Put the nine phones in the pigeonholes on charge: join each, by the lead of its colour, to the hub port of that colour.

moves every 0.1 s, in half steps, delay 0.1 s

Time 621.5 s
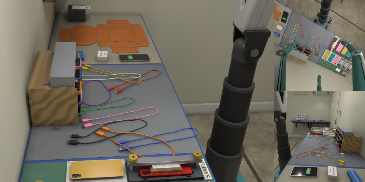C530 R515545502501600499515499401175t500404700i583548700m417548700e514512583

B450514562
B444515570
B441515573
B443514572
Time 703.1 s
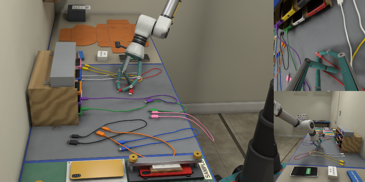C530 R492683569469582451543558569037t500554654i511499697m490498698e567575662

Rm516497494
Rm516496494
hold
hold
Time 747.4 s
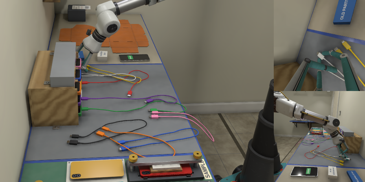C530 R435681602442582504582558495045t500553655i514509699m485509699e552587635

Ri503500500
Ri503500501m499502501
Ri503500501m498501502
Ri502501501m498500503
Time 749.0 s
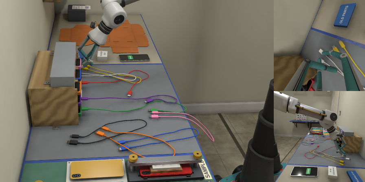C530 R443672601442582496581558506046t500553655i515509699m484509700e558580649

R546494493500480500500
R531494493500486500500
R522496497500490500500
hold
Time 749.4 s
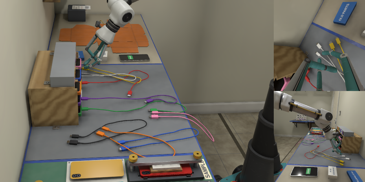C530 R450671600443582490580558515046t500553655i515509699m484509700e561577654

R510496499
hold
hold
hold
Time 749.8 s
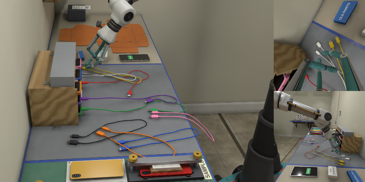C530 R451671600443582489580558516046t500553655i515509699m484509700e561577654

hold
R493504493
R482512485500498500500
R468522474
R459530470
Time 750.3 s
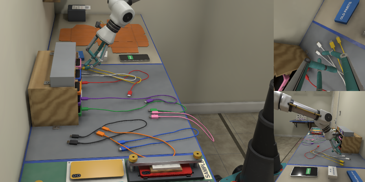C530 R449672599443582489580558517046t500553655i515509699m485509700e560578653

R461534471500498500500
R470534476
R482534485
R493528491
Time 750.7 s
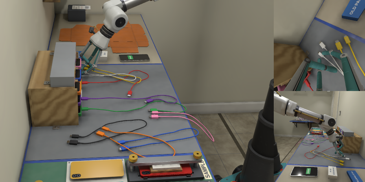C530 R443678594444582488580557517046t500553655i515509699m485509700e557584644

R497524496
R502518498
R504512497
R504510499
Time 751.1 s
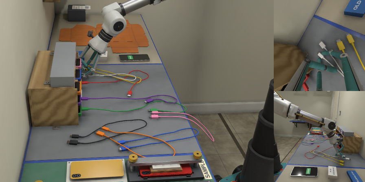C530 R442681594444582488580558517045t500553655i515508699m485508699e556586642

Ri501502501
Ri501503502m499504502
R502508498i501505502m499505502
Ri501507503m498507503
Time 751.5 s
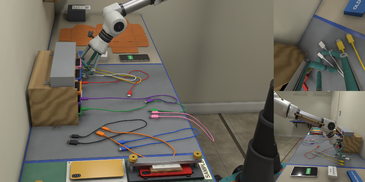C530 R442681594443582488580558517044t500553655i515507699m485507699e556587642

Ri501508503m498509503
hold
Ri488493498m512493498
Ri478487491m522487491
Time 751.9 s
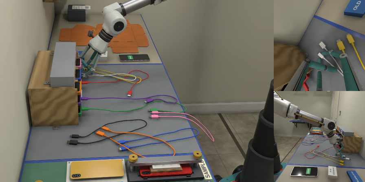C530 R442681594443582488580558517043t500553655i513507700m486507700e556587641

Ri481489492m519489492
Ri485499495m515499495
hold
Ri485501495
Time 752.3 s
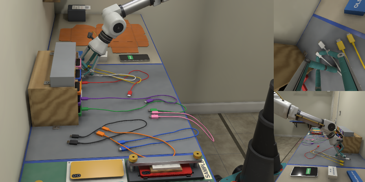C530 R442683594444582488580558517036t500553655i510499698m490499698e556587641

hold
hold
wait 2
R510494499500498500500
R514488498
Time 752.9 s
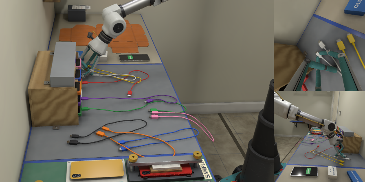C530 R442683594444582488580558517036t500553655i510500698m490500698e556587641

R524478497500494500500
R534470495500492500500e509476531
R551460490500486500500
R568456484500480500500
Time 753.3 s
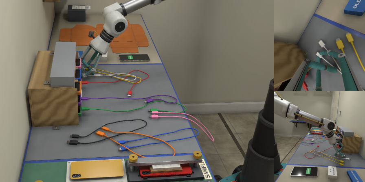C530 R444681594444582487579558519036t500553655i510501698m490502698e557585644

R583454476500476500500
R594456468500474500500
R597458456500474500500
R597464441500476498500
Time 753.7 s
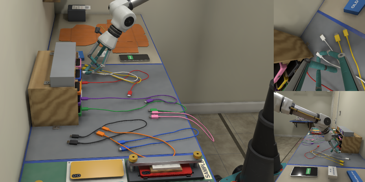C530 R454675590445581481577558527036t500553655i510501698m490502698e561579653

R592472424
R586480411500490498500
R578486400
R569488393500500500500
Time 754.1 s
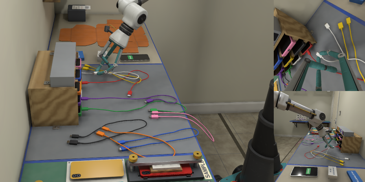C530 R468670580448582475574558535036t500553655i510501698m490502698e563575657

R558492386500510500500
R547492382500518500500
R535496378500530500500
R522498375500538500500
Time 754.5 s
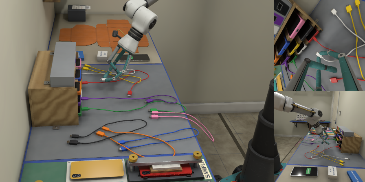C530 R477670564447582477575558533036t500553655i510501698m490502698e561581652

R512498375500544500500e464574376
R502500378500546500500e464568364
R487504395500542502500
R470512418502536502500
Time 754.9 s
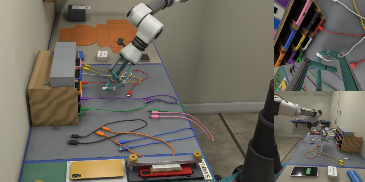C530 R479670546444582488580557517036t500553655i510501698m490503699e555592635

R453518456
R444520492500510500500
R446520516500496498500
R451516525498490498500
